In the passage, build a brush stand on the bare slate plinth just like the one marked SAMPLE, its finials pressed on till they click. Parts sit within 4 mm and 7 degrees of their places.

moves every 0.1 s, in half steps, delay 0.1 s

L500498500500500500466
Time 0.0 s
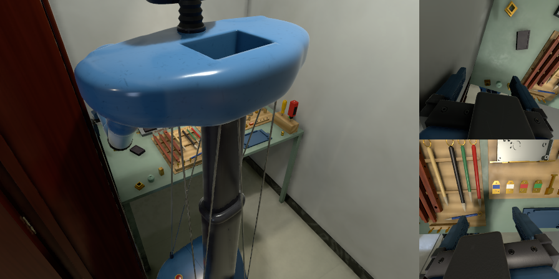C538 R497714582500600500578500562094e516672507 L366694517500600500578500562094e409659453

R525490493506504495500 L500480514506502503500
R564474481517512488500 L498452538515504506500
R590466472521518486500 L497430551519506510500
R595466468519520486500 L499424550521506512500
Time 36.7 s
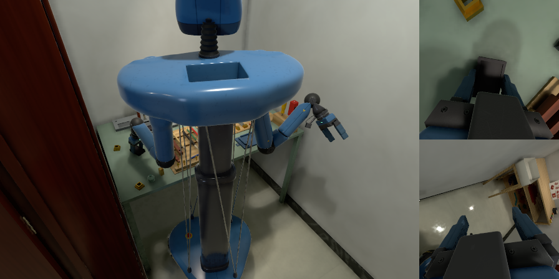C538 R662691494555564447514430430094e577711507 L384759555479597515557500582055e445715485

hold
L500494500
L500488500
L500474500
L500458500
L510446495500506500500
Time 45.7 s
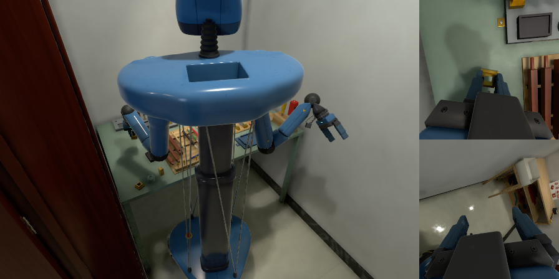C538 R662691494556564447514430430094e577711507 L385741570489595529596503528028e439714493

L568562515493484493500
L539560508495492494500
L512546503
L502532500
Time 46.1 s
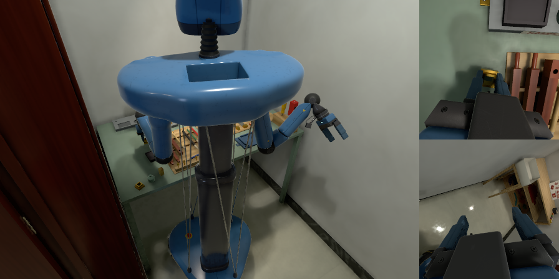C538 R662691494555564447514430430094e577711507 L397753572491597524593500536028e442714491

L500520498
L500510498
L500504500
hold
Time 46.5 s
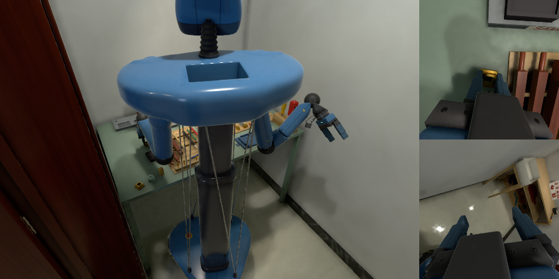C538 R662691494555564447514430430094e577711507 L397758572491597524593500536028e443714490

hold
hold
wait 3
L498498498
hold
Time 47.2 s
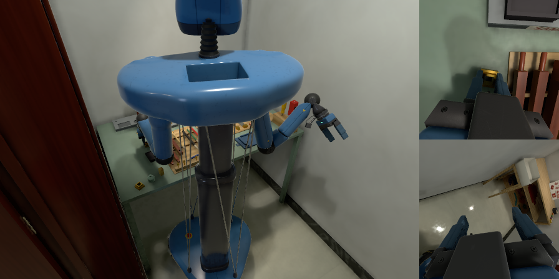C538 R662691494555564447514430430094e577711507 L397758572491597524593500536028e443714490

L500498500
hold
L500500500500500500540
L500500500500500500540
L500498500500500500540
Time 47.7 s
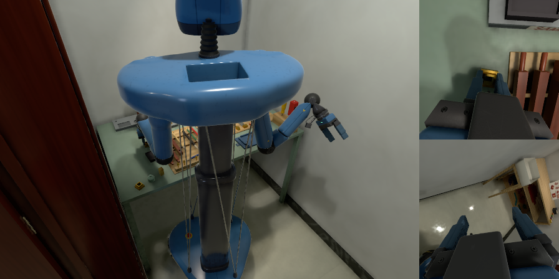C538 R662691494555564447514430430094e577711507 L397758572491597524593500536033e442714490

L500498500500500500540
hold
hold
hold
